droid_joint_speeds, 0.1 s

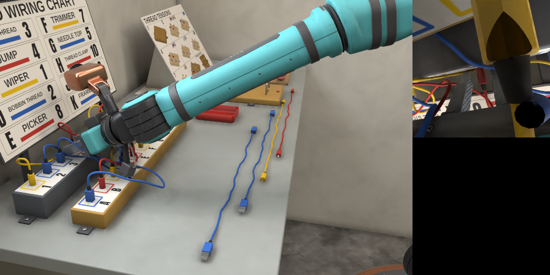R joints -17 9 108 -82 23 94, 879 157 67, 87 -14 -47, 16 99 0, 28. Base. Camera 359 843 455, 28 -87 -41, -95 -31 0

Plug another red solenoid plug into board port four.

[-0.03, -0.08, 0.04, 0.10, 0.03, -0.09, 0.74, 0.000, 0.000, 0.00]
